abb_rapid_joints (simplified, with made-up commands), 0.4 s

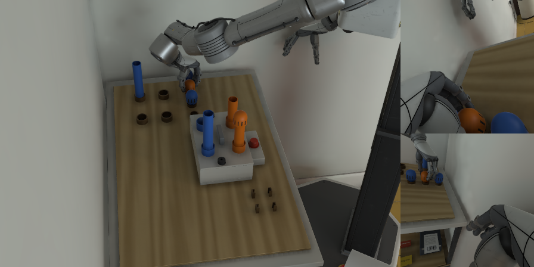R joints -42 19 -27 131 -4 -44 35, 275 -204 900, 5 33 -94, 99 -11 1, 104, tips 9 -10 133, 25 112 135, 7 113 135, -11 113 131. L joints 57 24 -77 58 109 -54 -82, 618 57 852, 1 1 -100, 32 95 1, 37, tips 14 -23 135, 26 -76 135, 7 -76 136, -11 -43 71. Torso joints 938. Base. Camera -49 1509 2079, 29 -68 -68, -92 -39 -1
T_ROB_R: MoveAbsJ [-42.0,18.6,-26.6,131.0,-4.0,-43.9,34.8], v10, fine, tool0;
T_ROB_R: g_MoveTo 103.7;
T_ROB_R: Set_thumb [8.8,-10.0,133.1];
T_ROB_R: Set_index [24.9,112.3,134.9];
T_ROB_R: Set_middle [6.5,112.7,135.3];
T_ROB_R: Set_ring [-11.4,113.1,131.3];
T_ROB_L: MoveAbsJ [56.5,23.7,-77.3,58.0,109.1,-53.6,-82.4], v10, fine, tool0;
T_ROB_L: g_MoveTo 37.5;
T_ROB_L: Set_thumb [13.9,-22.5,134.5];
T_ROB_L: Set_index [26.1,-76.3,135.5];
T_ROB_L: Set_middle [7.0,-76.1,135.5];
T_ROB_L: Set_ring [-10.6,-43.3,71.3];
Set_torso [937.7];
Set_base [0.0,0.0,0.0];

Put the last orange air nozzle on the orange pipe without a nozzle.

T_ROB_R: Set_thumb [8.8,-9.9,133.1];
T_ROB_R: Set_index [24.9,112.2,134.9];
T_ROB_R: Set_middle [6.5,112.7,135.4];
T_ROB_R: Set_ring [-11.4,113.0,131.4];
T_ROB_L: MoveAbsJ [56.7,24.2,-77.5,59.0,109.0,-53.5,-81.7], v10, fine, tool0;
T_ROB_L: g_MoveTo 19.5;
T_ROB_L: Set_thumb [16.4,-49.4,126.8];
T_ROB_L: Set_index [24.1,-63.6,132.1];
T_ROB_L: Set_middle [6.0,-63.6,131.1];
T_ROB_L: Set_ring [-10.6,-43.3,68.3];
Set_base [-0.1,0.1,0.0];
